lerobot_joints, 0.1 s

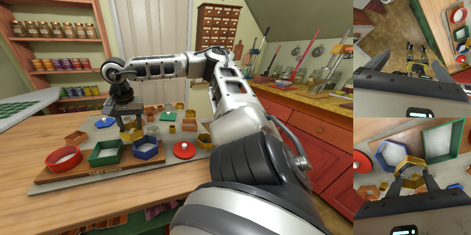R joints 133 59 -125 109 -78 87 -87, 424 -309 132, 10 -11 -99, 76 65 1, 55. L joints 167 11 -147 58 -18 115 -156, 366 170 456, 0 0 -100, 0 -100 0, 110. Torso joints 462. Base. Head -59 30. Camera 86 -78 386, 44 -75 -49, -86 -51 0
{"right_j1.pos": 133.0, "right_j2.pos": 59.0, "right_j3.pos": -124.7, "right_j4.pos": 109.0, "right_j5.pos": -77.7, "right_j6.pos": 87.0, "right_j7.pos": -87.2, "right_grip.pos": 50, "left_j1.pos": 166.9, "left_j2.pos": 10.6, "left_j3.pos": -146.6, "left_j4.pos": 58.2, "left_j5.pos": -17.5, "left_j6.pos": 115.3, "left_j7.pos": -156.1, "left_grip.pos": 100, "t1.pos": 462.3, "forward.pos": 0.0, "left.pos": 0.0, "turn_left.pos": 0.0, "pan.pos": -59.2, "tilt.pos": 29.6}

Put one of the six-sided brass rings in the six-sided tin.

{"right_j1.pos": 136.6, "right_j2.pos": 66.3, "right_j3.pos": -124.2, "right_j4.pos": 118.8, "right_j5.pos": -78.3, "right_j6.pos": 90.9, "right_j7.pos": -85.6, "right_grip.pos": 51, "left_j1.pos": 166.9, "left_j2.pos": 10.6, "left_j3.pos": -146.6, "left_j4.pos": 58.2, "left_j5.pos": -17.6, "left_j6.pos": 115.2, "left_j7.pos": -156.2, "left_grip.pos": 100, "t1.pos": 462.3, "forward.pos": 0.0, "left.pos": 0.0, "turn_left.pos": 0.0, "pan.pos": -59.2, "tilt.pos": 29.6}
